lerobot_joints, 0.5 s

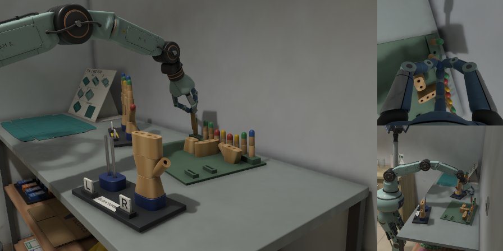R joints -8 61 44 3 39 52, 806 119 145, 51 11 -86, 61 -74 27, 11, tips 0 -14 145, 11 7 144, -11 7 145. Torso joints 313. Base. Camera 24 -882 372, 59 78 -22, 79 -61 -3
{"j1.pos": -7.6, "j2.pos": 60.8, "j3.pos": 44.1, "j4.pos": 3.2, "j5.pos": 39.2, "j6.pos": 52.2, "grip.pos": 8, "thumb_x.pos": 0.0, "thumb_y.pos": -14.3, "thumb_z.pos": 144.8, "index_x.pos": 11.5, "index_y.pos": 6.9, "index_z.pos": 144.2, "middle_x.pos": -11.0, "middle_y.pos": 6.8, "middle_z.pos": 144.9, "t1.pos": 312.9, "forward.pos": 0.0, "left.pos": 0.0, "turn_left.pos": 0.0}

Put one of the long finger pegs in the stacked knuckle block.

{"j1.pos": -2.0, "j2.pos": 41.6, "j3.pos": 75.2, "j4.pos": 9.8, "j5.pos": 28.9, "j6.pos": 42.6, "grip.pos": 12, "thumb_x.pos": 0.0, "thumb_y.pos": 9.7, "thumb_z.pos": 129.4, "index_x.pos": -16.5, "index_y.pos": -9.0, "index_z.pos": 121.1, "middle_x.pos": 18.1, "middle_y.pos": -11.2, "middle_z.pos": 119.9, "t1.pos": 312.9, "forward.pos": 0.1, "left.pos": 0.0, "turn_left.pos": 0.0}
